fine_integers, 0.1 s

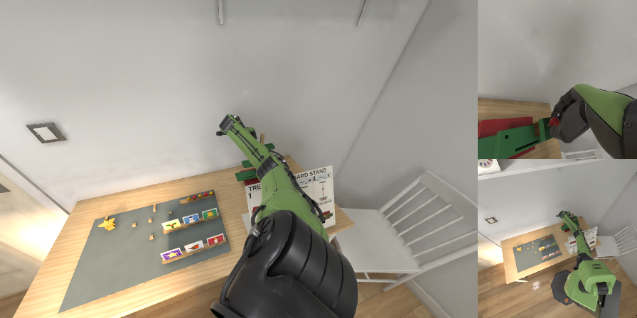R 384 -724 263, -36 -17 -91, 9 -98 15, 13, tips 14 32 124, 23 61 125, 6 59 125, -11 43 55. Base. Head -60 39. Camera 92 -75 740, 39 -68 -63, -87 -50 0
38423,-72436,26347,29198,943,-5632,1271,1446,3225,12418,2349,6122,12503,606,5872,12541,-1073,4289,5531,0,0,0,-10530,6766

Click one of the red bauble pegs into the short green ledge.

38490,-72185,25989,28838,1633,-5980,0,1694,5577,11518,2148,4571,11953,606,4771,12091,-1073,4289,5630,-7,0,2,-10515,6769
